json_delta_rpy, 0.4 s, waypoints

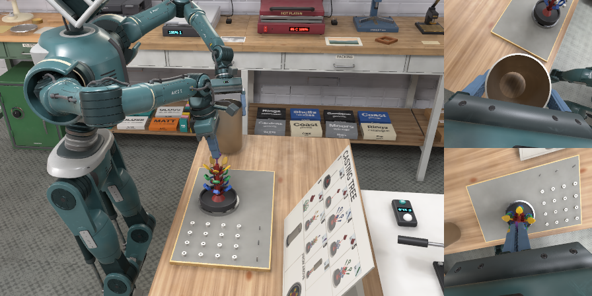R 459 -185 193, 21 0 -98, 0 -100 0, 4. L 455 147 148, 14 -54 -83, -96 -26 0, 99. Base. Camera 631 -1253 866, -12 85 -52, 99 13 -2

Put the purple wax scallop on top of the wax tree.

{"right": {"position": {"x": -0.5, "y": -0.1, "z": -9.4}, "rotation": {"roll": 0.1, "pitch": 0.0, "yaw": 0.0}, "grip": 0.00}, "left": {"position": {"x": -0.5, "y": 0.1, "z": 3.1}, "rotation": {"roll": -0.1, "pitch": -0.1, "yaw": 0.0}, "grip": 0.78}, "base": {"forward": -0.1, "left": -0.2, "turn_left": 0.0}}
